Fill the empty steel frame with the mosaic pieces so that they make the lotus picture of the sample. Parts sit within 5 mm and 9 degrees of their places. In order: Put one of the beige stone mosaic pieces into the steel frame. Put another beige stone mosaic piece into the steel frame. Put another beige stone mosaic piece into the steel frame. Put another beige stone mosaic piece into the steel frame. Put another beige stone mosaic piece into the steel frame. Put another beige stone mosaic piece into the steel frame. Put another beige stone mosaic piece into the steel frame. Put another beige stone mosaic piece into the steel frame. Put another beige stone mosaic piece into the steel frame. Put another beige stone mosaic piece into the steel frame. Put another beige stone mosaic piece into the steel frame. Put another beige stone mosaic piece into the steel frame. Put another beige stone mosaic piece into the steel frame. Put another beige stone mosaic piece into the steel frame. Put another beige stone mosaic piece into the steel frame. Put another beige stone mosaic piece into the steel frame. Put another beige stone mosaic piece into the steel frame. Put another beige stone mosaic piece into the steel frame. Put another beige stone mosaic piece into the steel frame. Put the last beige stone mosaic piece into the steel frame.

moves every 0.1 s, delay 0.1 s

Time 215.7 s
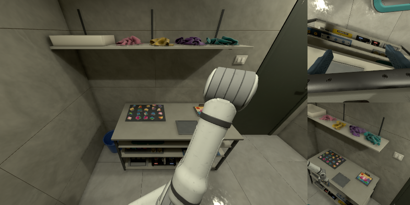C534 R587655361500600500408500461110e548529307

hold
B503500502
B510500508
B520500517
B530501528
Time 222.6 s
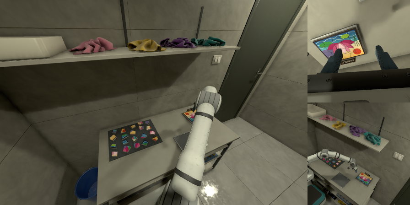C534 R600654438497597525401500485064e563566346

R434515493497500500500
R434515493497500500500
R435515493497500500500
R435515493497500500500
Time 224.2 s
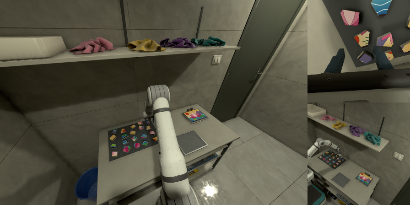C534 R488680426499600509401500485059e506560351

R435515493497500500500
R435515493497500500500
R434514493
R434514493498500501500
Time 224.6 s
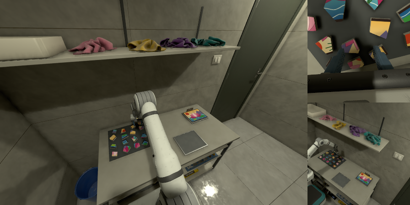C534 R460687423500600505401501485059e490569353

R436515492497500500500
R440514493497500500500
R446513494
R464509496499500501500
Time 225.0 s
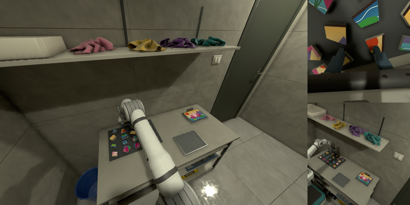C534 R433693421500600501401501485059e475582352

R481505498
R493501500
hold
hold
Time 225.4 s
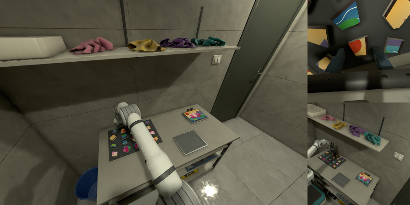C534 R425695420500600500401500486059e469589352

hold
hold
hold
R501504500500499500500
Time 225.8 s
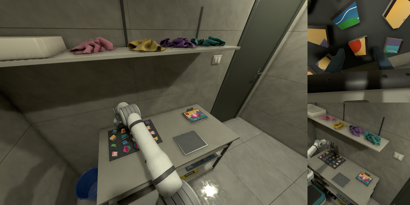C534 R425695420500600500401500486059e469589352

R501508500
R501514500500499500500
R501516500
R500515500
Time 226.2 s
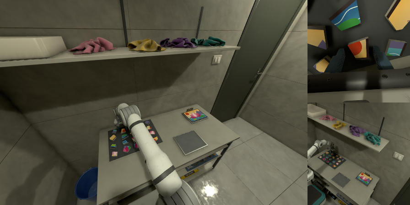C534 R425699420500600500401500484059e469591353

R500510501
R500506500
hold
R500500500
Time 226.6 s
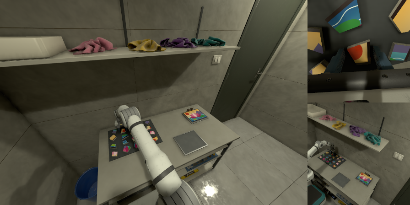C534 R426703420500600500401500484059e469595353

R500500500500500500484
hold
hold
hold
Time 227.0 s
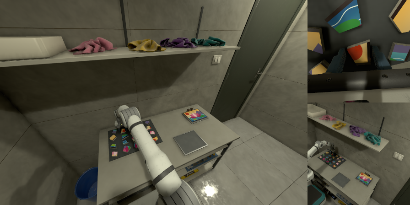C534 R426704420500600500401500484050e469595354

hold
R500499500500500500494
hold
hold
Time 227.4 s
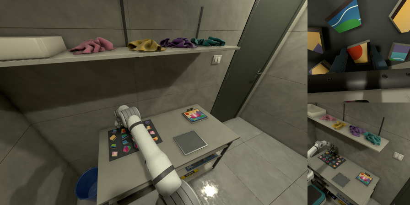C534 R426704420500600500401500484047e469595354

hold
R500496499
R501492499
R507484499500499500500
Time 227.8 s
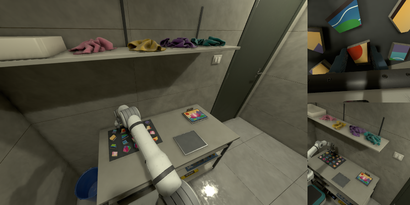C534 R426703420500600500401500484047e469594353

R516479497
R534481494500498500500
R551488491500498500500
R562495489499497500500
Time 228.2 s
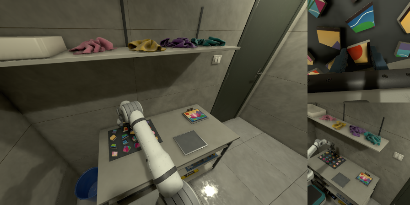C534 R436695418500600500402500482047e473584352

R567498488499497499500
R568500487500497499500
R568500487500496499500
R568500488500496500500
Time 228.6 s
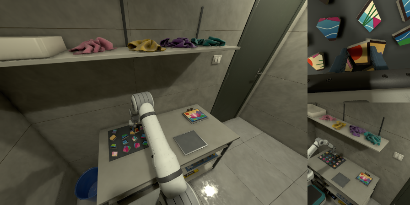C534 R464695413500600500403500477047e487570352

R568500488500497500500
R569499488500497499500
R568499488500497499500
R568500488500497500500
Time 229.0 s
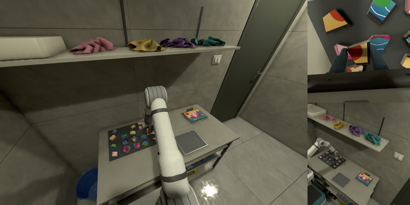C534 R493695408500600500404500472047e503562352

R568500488500496500500
R568500488499496499500
R568500488499497499500
R568501488500497499500
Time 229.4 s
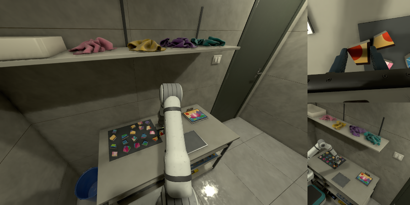C534 R522695402499600500405499467047e520558351

R567502488500497499500
R563506488500497500500
R556509490500497500500
R538507494
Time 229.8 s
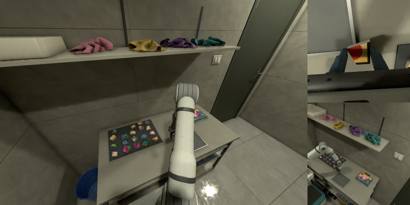C534 R550697397499600500407499463047e537558349

R520504497500499499500
R507502499
hold
hold
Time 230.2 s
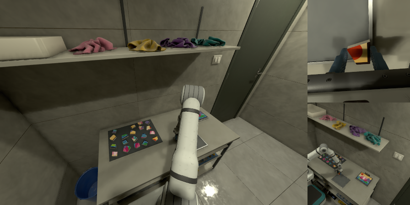C534 R558698396500600500408500462047e544559349

hold
hold
hold
R500500500502500501500
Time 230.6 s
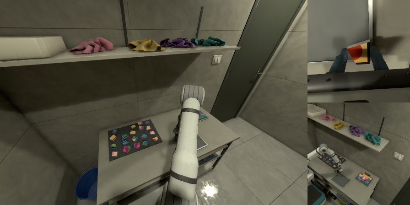C534 R558698396500600500408500462047e544559349

R500501500504500502500
R501503500504500501500
R500505500
R500505500
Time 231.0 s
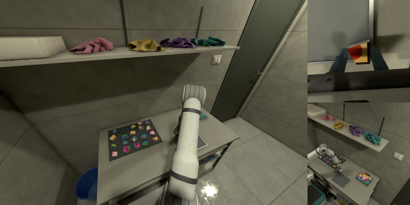C534 R558699396499600504408500462047e545559349

R500505500
R500505500
R500505500
R500504500
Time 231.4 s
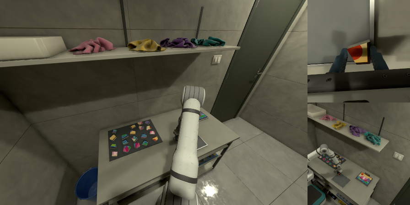C534 R558702396499600504408500462047e545561350

R500502500
R500501500
hold
hold
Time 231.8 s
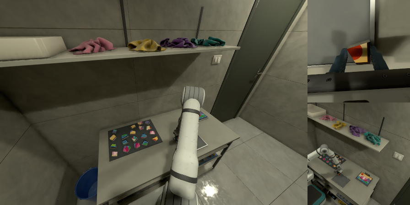C534 R558703396499600504408500462047e546562351

R500501500500500500510
R500501500500500500507
hold
R500500500
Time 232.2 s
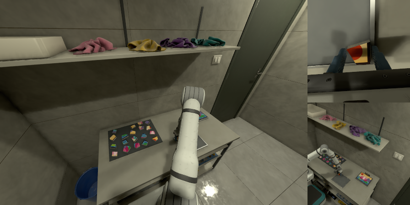C534 R558703396498600504408500462056e546562351

hold
hold
hold
hold
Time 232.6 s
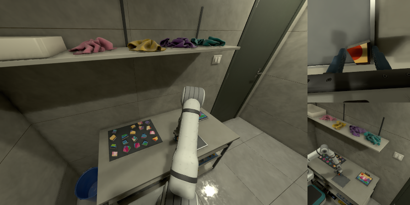C534 R558703396498600504408500462054e546562351

hold
R499497500
R497493500
R487485500500501500500
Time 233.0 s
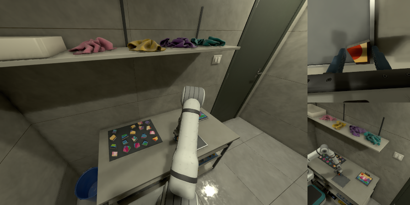C534 R557702396498600504408500462054e545562350

R475480501499502500500
R461483502499504500500
R450490503499505500512
R445496502499505500500
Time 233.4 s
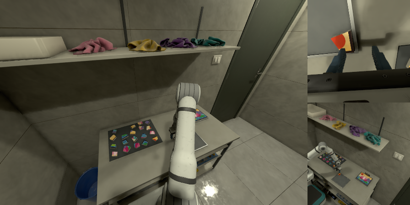C534 R545695397499600503406500466054e538556348

R444498502498505500500
R443500503498505500500
R444501503499505500500
R448501502499504500500
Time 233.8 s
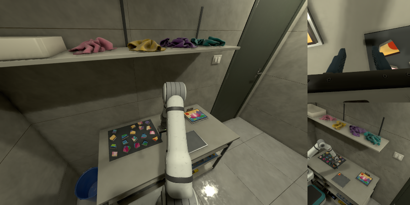C534 R521695398500600501404500473054e523555349

R454500502499504500500
R468500502
R483501501
R494500500500501501500
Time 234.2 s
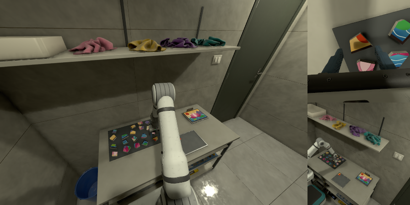C534 R504695399500600500403500477066e512557349

hold
hold
hold
R501504499
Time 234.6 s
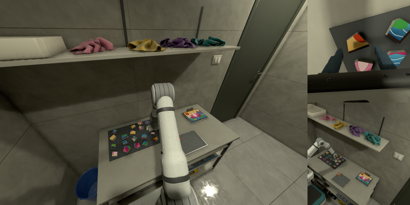C534 R503695399500600500402500478066e510557350

R500508498
R500513498500501500500
R500515499
R500513499
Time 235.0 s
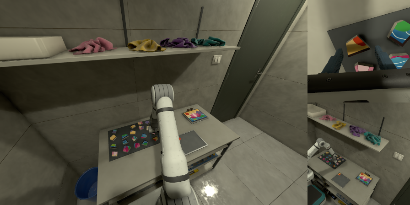C534 R503699398500600500402500479066e510559351

R500510500
R500505500
R500503500
hold
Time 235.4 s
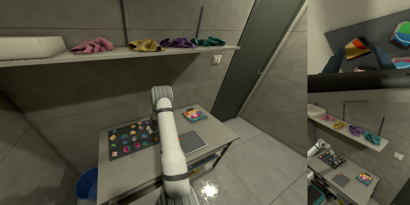C534 R503703398500600500402500479066e510562353

hold
R500499500500500500484
hold
hold
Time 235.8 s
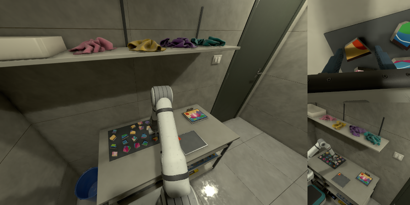C534 R503703398500600500402500479061e510562353

hold
R500500500500500500493
hold
hold
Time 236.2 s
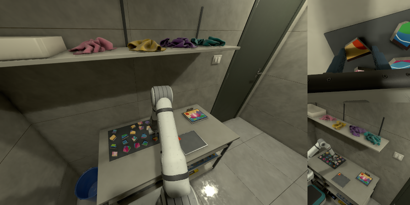C534 R503703398500600500402500479053e510562353

hold
R500497499
R501493500
R507485500
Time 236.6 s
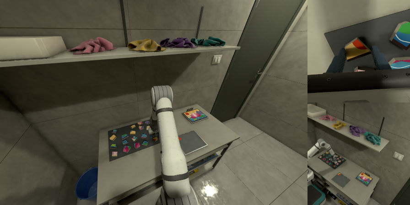C534 R503702398500600500402500479053e510562353

R516480501500501500500
R535482503500503500500
R552489505500504500500
R564495506500504500500
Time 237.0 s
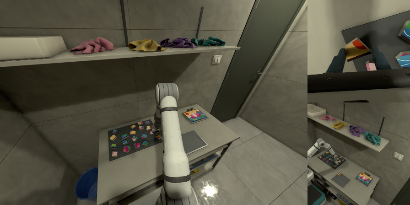C534 R514695399500600500402500482053e515557350

R568498507500504500500
R569501507500504499500
R569503507500505499500
R565506506500504499500
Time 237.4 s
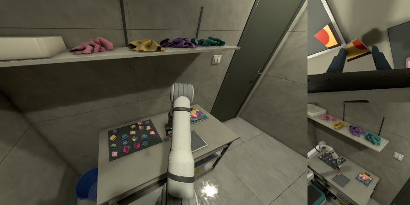C534 R542695402499600500401499488053e532558350

R557507505500504500500
R539507503
R520504502500501499500
R507502501
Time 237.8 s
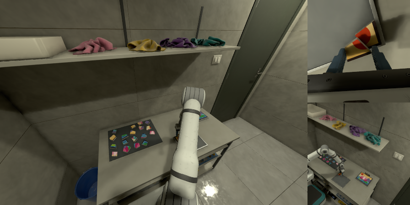C534 R563698403499600500400499493053e546563351

R502500500
hold
hold
hold
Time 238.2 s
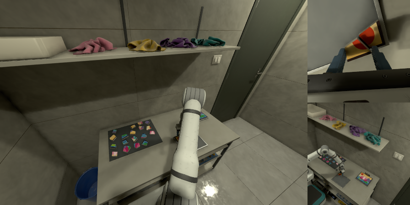C534 R564698403500600500400500493053e547564351

R500501500
R500502500
R500503500
R500504500
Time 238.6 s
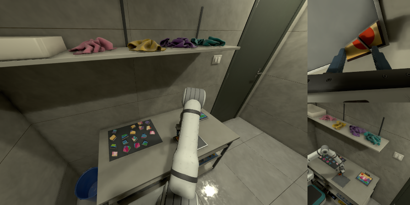C534 R564699403500600500400500493053e547564351

R499505500
R499505500
R499504499
R499502499
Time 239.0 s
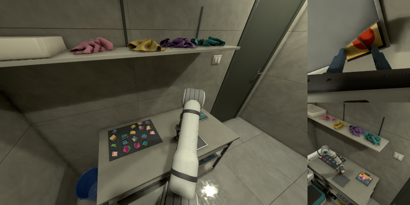C534 R564701403500600500400500493053e548565352

R500501500
R500501500500500500510
R500501500500500500507
hold
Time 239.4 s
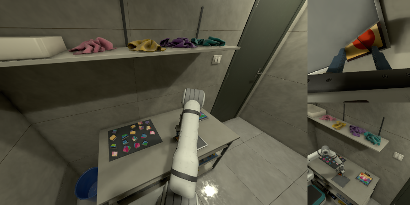C534 R564702403500600500400500493057e548566353

hold
hold
hold
R500497500
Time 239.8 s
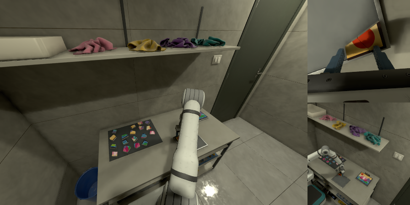C534 R564702403500600500400500493060e548566353

R498493500
R488487500500501500500
R475484499500503500500
R458486499500504500500
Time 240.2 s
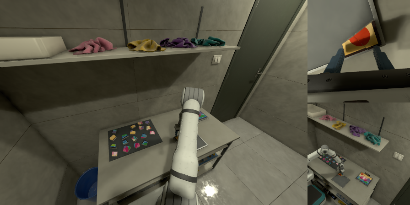C534 R560698403500600500400500494060e546564352

R445491499500505500496
R437496499500505500500
R435499498500505501500
R436499498500506501500
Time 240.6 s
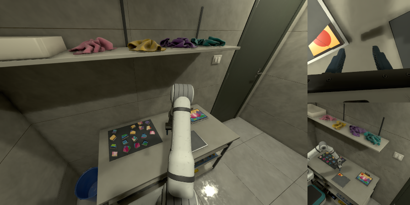C534 R537695403500600500400500501056e533558351

R436499498500506500500
R435500499500506500500
R435500499500506501500
R436500499500505501500
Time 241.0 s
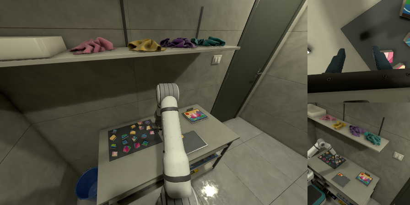C534 R509695402500600500401500510056e516558351

R436500498500505501500
R435500498500506500500
R435499499500506500500
R435500499500505501500
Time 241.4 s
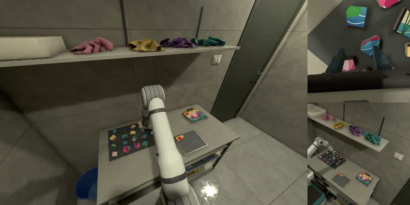C534 R481695402501600500402501519056e500560349

R436500499500505501500
R436500498500506501500
R436499498500506501500
R436499499500506500500
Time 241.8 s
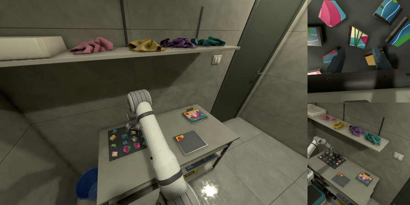C534 R454695402500600500404500527056e484565347

R436499499500505500500
R435500499500505501500
R437500498500506501500
R441500498500505501500
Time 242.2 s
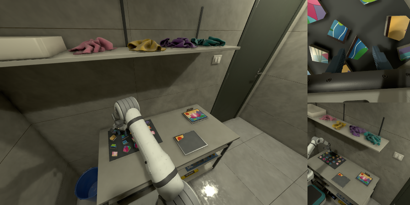C534 R426695401500600500406500534056e470573345

R448501499500504500500
R464501499500503500500
R481500499500502501500
R493499500
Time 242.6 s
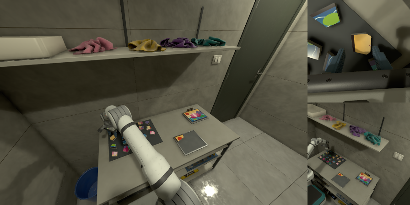C534 R408695401501600500408501540056e460585342

hold
hold
hold
hold
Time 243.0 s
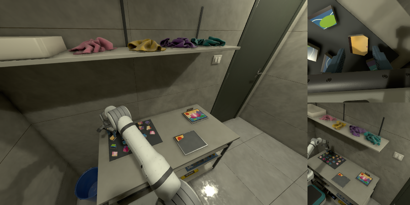C534 R406695401500600500408500540056e459586342

hold
R500504500
R500508500500501500500
R500513500
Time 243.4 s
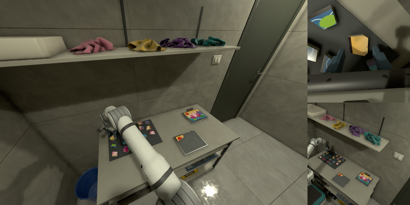C534 R406696401500600500408500540056e459586343

R500516500
R500515500
R500510501
R500505500
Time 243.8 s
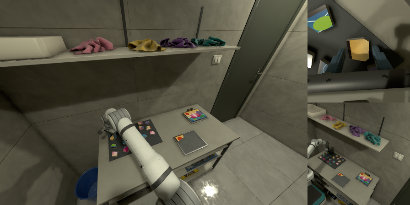C534 R406702401500600500409500541056e458590343

R500503500
hold
hold
R500499499500500500484
